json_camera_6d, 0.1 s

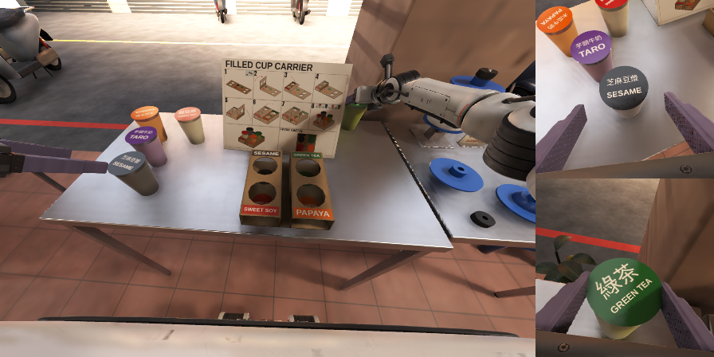R 355 -302 713, 3 -24 97, 100 2 -2, 87. L -407 -39 388, 23 1 97, 93 28 -23, 104. Base. Camera 1265, 0 -64 -77
{"right": {"position": [0.355, -0.302, 0.713], "rotation": [0.011, -0.970, -0.242, 1.000, 0.017, -0.023], "gripper": 0.087}, "left": {"position": [-0.407, -0.039, 0.388], "rotation": [0.275, -0.960, -0.052, 0.933, 0.279, -0.228], "gripper": 0.104}, "base": [0.000, 0.000, 0.000]}

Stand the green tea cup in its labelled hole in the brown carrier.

{"right": {"position": [0.355, -0.305, 0.704], "rotation": [0.008, -0.970, -0.242, 1.000, 0.013, -0.021], "gripper": 0.084}, "left": {"position": [-0.407, -0.039, 0.388], "rotation": [0.275, -0.960, -0.052, 0.933, 0.279, -0.228], "gripper": 0.104}, "base": [0.000, 0.000, 0.000]}
